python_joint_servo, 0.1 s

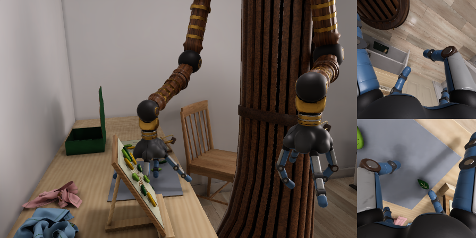R joints 48 11 -79 72 11 -74 -17, 516 -110 35, -1 -1 -100, 71 71 -1, 114, tips 0 -67 179, 143 0 160, 0 67 179, -146 0 157. L joints 5 -26 18 111 8 -87 -65, 302 396 143, 0 0 -100, -73 68 0, 56, tips 0 38 179, 146 0 157, 0 -38 179, -146 0 158. Torso joints 713. Base. Camera 1084 837 545, -58 -78 -23, -80 60 -3
right.servo_j([0.831, 0.186, -1.373, 1.248, 0.185, -1.298, -0.297])
right.gripper.move(0.114)
right.move_thumb(0.000, -0.067, 0.179)
right.move_index(0.143, 0.000, 0.160)
right.move_middle(0.000, 0.067, 0.179)
right.move_ring(-0.146, 0.000, 0.157)
left.servo_j([0.085, -0.448, 0.312, 1.945, 0.133, -1.516, -1.130])
left.gripper.move(0.056)
left.move_thumb(0.000, 0.038, 0.179)
left.move_index(0.146, 0.000, 0.157)
left.move_middle(0.000, -0.038, 0.179)
left.move_ring(-0.146, 0.000, 0.158)
torso.move(0.713)
base.move(0.000, 0.000, 0.000)

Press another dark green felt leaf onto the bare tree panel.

right.servo_j([0.804, 0.198, -1.363, 1.218, 0.201, -1.271, -0.289])
right.move_thumb(0.000, -0.067, 0.178)
right.move_index(0.147, 0.000, 0.156)
left.gripper.move(0.055)
left.move_index(0.146, 0.000, 0.158)
left.move_middle(0.000, -0.037, 0.179)
